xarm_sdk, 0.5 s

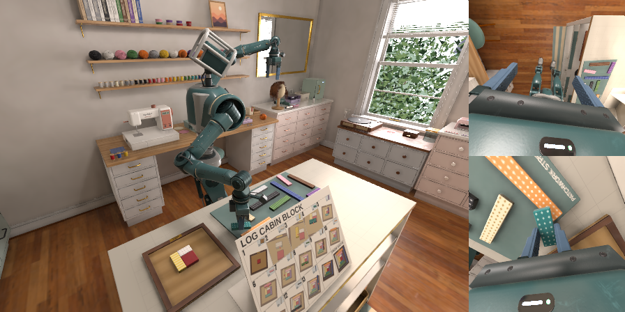R -51 -581 919, 0 1 -100, -30 -95 -1, 29. L 513 117 1385, 0 0 -100, 0 -100 0, 110. Base. Camera -339 -1169 1555, 36 82 -45, 91 -41 0
right.set_servo_cartesian([-50.6, -581.3, 919.1, -179.6, 0.1, -17.4])
right.set_gripper_position(222)
left.set_servo_cartesian([513.1, 117.1, 1385.3, 180.0, 0.0, 0.0])
left.set_gripper_position(850)
base.move(0.0, 0.0, 0.0)

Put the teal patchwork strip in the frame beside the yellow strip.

right.set_servo_cartesian([-187.2, -629.0, 918.2, -179.7, 0.6, 1.6])
right.set_gripper_position(176)
left.set_servo_cartesian([513.0, 117.0, 1385.3, 180.0, -0.1, 0.0])
base.move(-0.2, 0.1, 0.0)
